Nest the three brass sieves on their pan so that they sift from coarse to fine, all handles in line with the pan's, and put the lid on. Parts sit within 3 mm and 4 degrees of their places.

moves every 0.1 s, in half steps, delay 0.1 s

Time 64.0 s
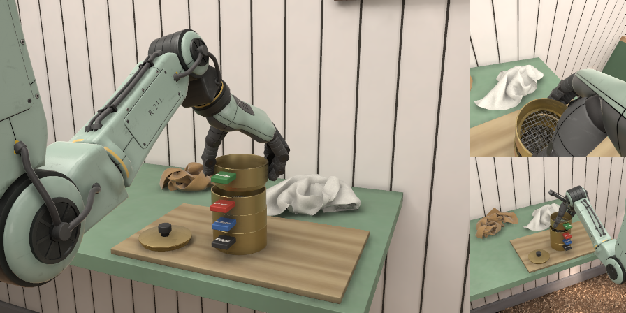C515 R496559455488591540596501528098t520500649i527615649m505617650r484611646e445542347

hold
R492504503497500499500
R489506502
R489510502496500498500
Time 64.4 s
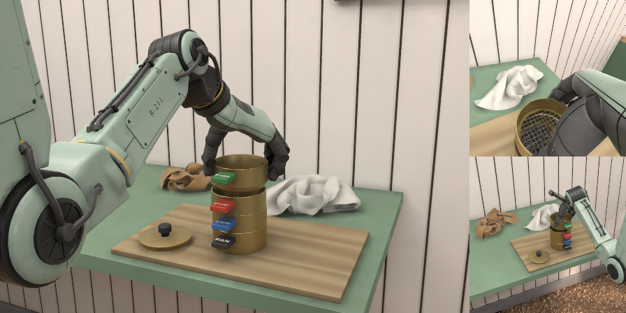C515 R496559454488591539596501528098t520500649i527615649m505617650r484611646e444542346

R492510503t502519501
R495510503
R497512502
R498514501
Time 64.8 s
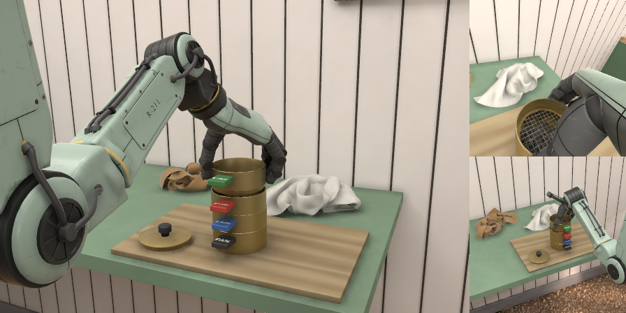C515 R495561455489592538596500528098t520500649i527615649m505616650r484611646e444542346

R498512501
R500510500
R500510500
hold
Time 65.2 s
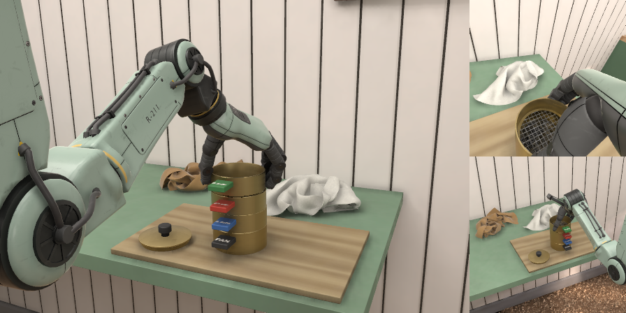C515 R495563454488592538596500528098t520500649i527615649m505616650r484611646e444542345

hold
hold
hold
hold
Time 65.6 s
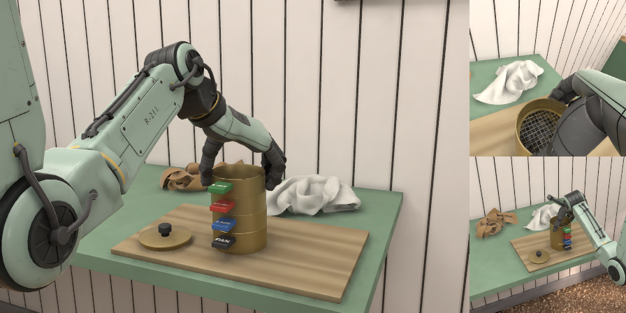C515 R495564454489592538596500528098t520500649i527616649m505616650r484611646e444542345

hold
R498502504
hold
hold
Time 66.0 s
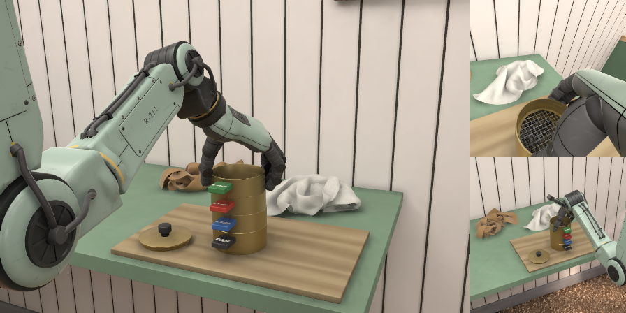C515 R494564454489592538596500528098t520500649i527616649m505616650r484611646e444542345

hold
R501504502498498501500
R504504502497498499500
R504504502499498498500
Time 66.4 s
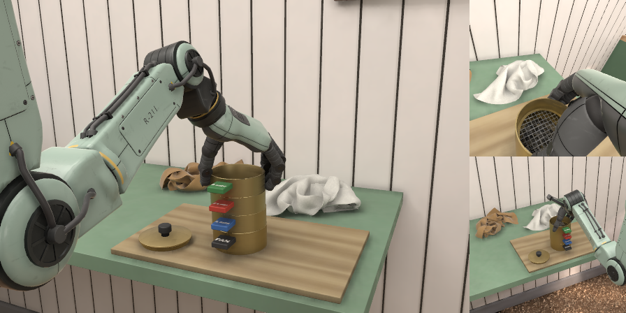C515 R494564454488592538596501529098t520500649i527615649m505616650r484611646e444542345

hold
hold
Rt500517501i500488502m500496501
Rt500508501i500494501m500498500
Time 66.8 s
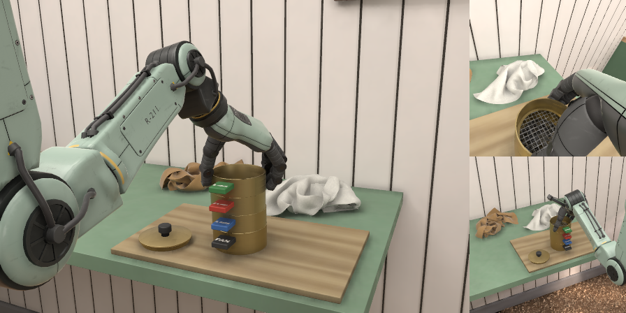C515 R495564454488592537595500530098t521500649i527615649m505616650r484611646e444542346

Rt500499500i499500500m500500499
Ri500501500m500501500r500501500
Rm500501500
Rt500500501i500501500m500502500r500502500
Rt500499500i500502500m500502500r500503500
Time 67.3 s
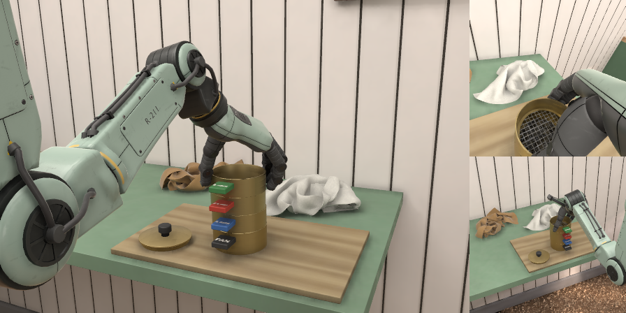C515 R495564454488592537596500530102t521497649i527618649m505618650r484612646e444542346

Rt500494500m500505500r500507500
Rt500492499i500504501m500507500r500509500
Rt499492499i500504501r500509500
Rt499495499m501503500r500508500
Ri500503499
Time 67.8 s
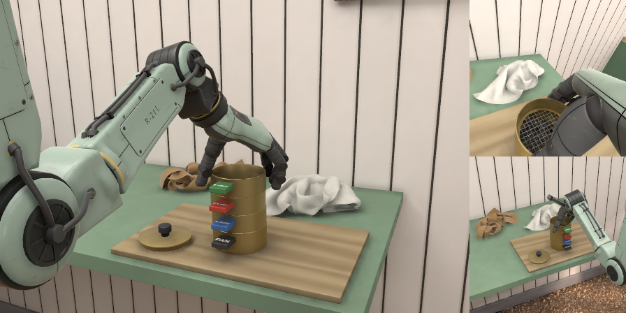C515 R495564454488592537596500530116t520488648i527623650m505625650r484622646e444542346

hold
R499494503
R501472502
R498452504497498499500
R492444506494490499500
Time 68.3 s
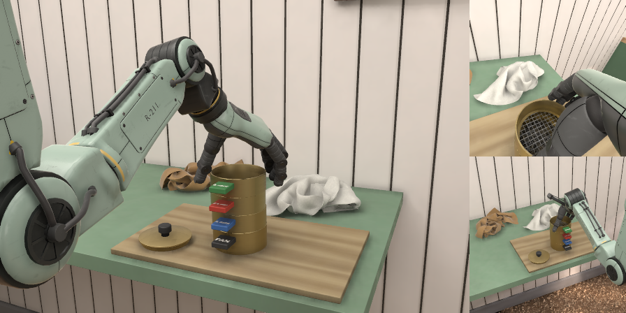C515 R495561454488592537596500530116t520487647i527626649m505626650r484626646e445542346

R483456507493482497500
R474482508489474495500
R468502510488468493500
R468508510487466492500
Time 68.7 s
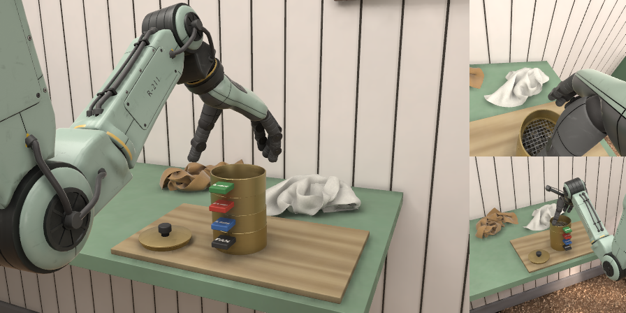C515 R491552455487594531591500541116t520487647i527626649m505626650r484626646e446541351

R470508509489464491500
R470506509489466491500
R470506509489466491500
R472506509490466490500
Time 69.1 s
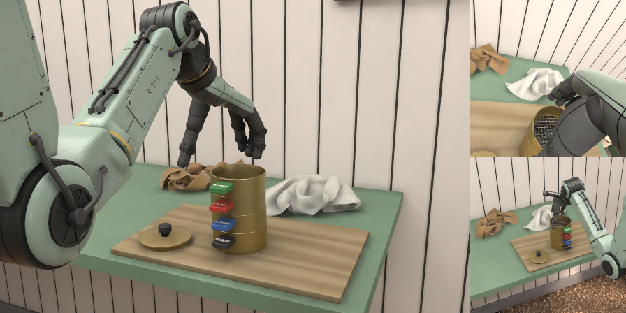C515 R485553455487597518577498564116t520487647i527626649m505626650r484626646e446541352

R474508508490466490500
R474508508493466490500
R474506508495466489500
R473506506494466487500
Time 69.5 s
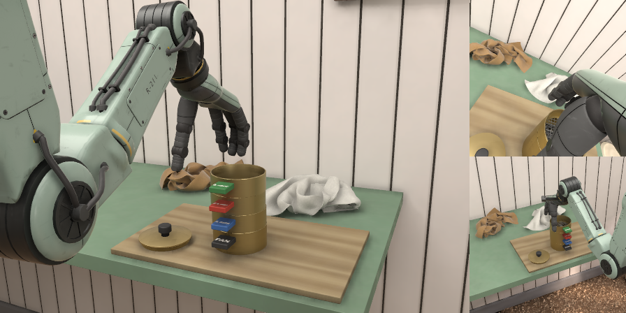C515 R479554456492599509557497582116t520487647i527626649m505626650r484626646e446540353

R473508506494468487500
R476510507494468487500
R477510506497466488500
R477510506498466487500
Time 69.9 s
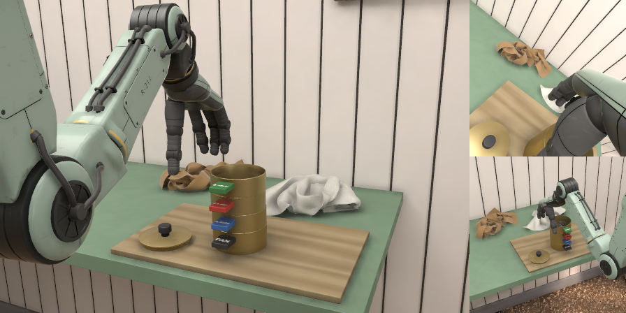C515 R473555457501600503534497594116t520487647i527626649m505626650r484626646e446540354

R477512506498466487500
R476514504498466487500
R478514503500466486500
R478516503503466486500
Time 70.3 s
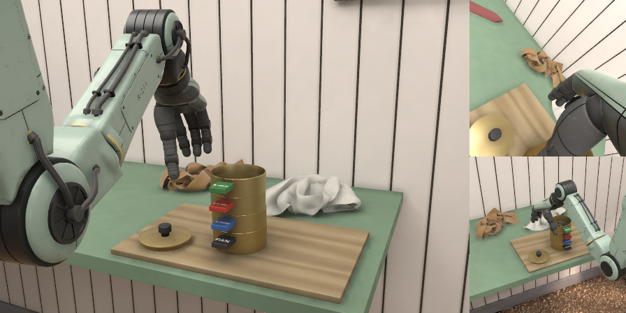C515 R469557457511599503508496600116t520487647i527626649m505626650r484626646e445541353

R478518503503468486500
R481520503503468486500
R482522502504466488500
R484524501504466488500
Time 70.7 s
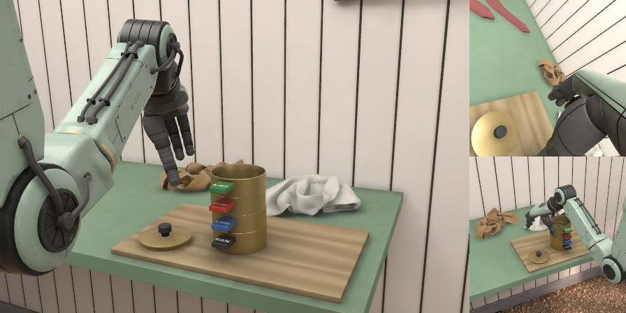C515 R464560458520597509481494598116t520487647i527626649m505626650r484626646e444541349

R484526501507466488500
R486528500507466488500
R488530501507466488500
R491532501508466490500
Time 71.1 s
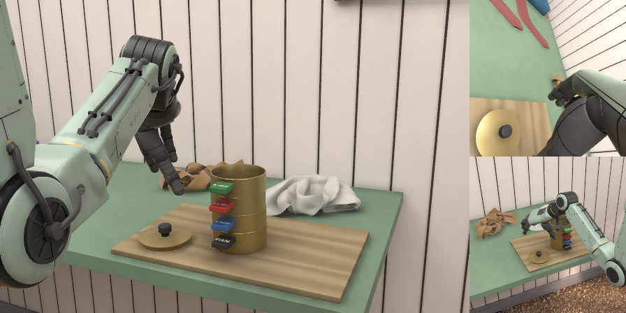C515 R461565458526595520456494589116t520487647i527626649m505626650r484626646e443542345

R493534500508468490500
R496534498509470492500
R497530499509474492500
R500526500506480494500
